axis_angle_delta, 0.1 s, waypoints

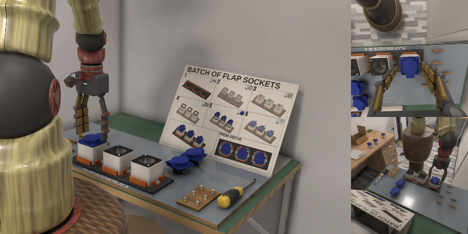R 532 354 113, 1 0 -100, -1 100 0, 77. Camera -309 -507 559, 79 53 -31, 57 -82 5

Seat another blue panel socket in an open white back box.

position: 1.1 -1.5 1.8; rotation: 0.47 0.88 0.07 0.4; gripper: 8.0
